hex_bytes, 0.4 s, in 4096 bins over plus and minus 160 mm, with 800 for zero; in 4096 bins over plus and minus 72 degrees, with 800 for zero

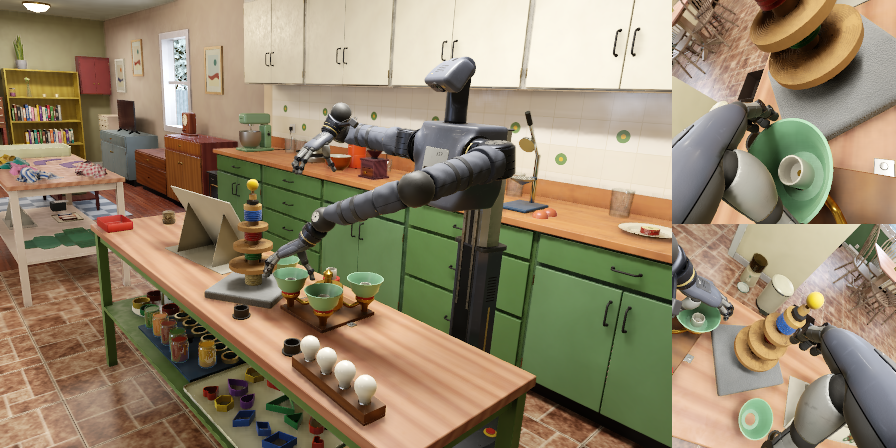R -57 266 1694, 0 100 0, -82 0 -57, 96, tips 15 -25 116, 21 117 117, 4 118 118, -13 119 115, -28 115 94. L -122 553 1445, 0 100 2, 97 1 -23, 96, tips 15 22 117, 21 -116 118, 4 -117 119, -12 -117 116, -28 -111 98. Base. Camera 663, 1 26 97, 100 -3 0

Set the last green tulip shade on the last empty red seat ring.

65B89EC217FD7FA86A00080285B8347FE7D08218007D18248008008008008008007E18286678028007F2000800800800800800800800800800800800800800800800800800800
